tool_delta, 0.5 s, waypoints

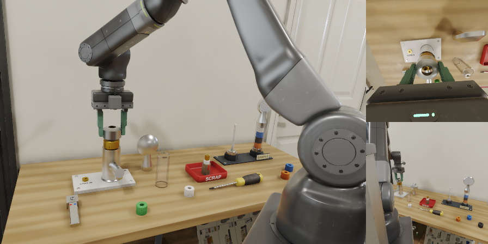R -190 251 746, 0 100 0, 90 0 43, 53. Base. Camera 415, 2 26 96, 100 -8 0

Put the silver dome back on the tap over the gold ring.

R500498506500500500490 B500500500
